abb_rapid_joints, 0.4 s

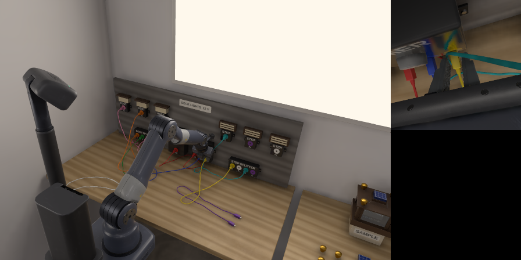R joints 7 53 65 6 34 -11, 720 -70 68, 48 0 -88, 0 -100 0, 20. Torso joints 425. Base. Camera -567 -613 1037, 79 38 -49, 45 -89 4
MoveAbsJ [7.3,52.5,64.7,6.2,34.4,-11.4], vmax, fine, tool0;
g_MoveTo 20.5;
Set_torso [424.5];
Set_base [0.0,0.0,0.0];

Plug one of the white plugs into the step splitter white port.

MoveAbsJ [7.4,51.1,65.8,6.2,34.7,-11.4], vmax, fine, tool0;
g_MoveTo 27.8;
Set_base [-0.3,0.0,0.0];
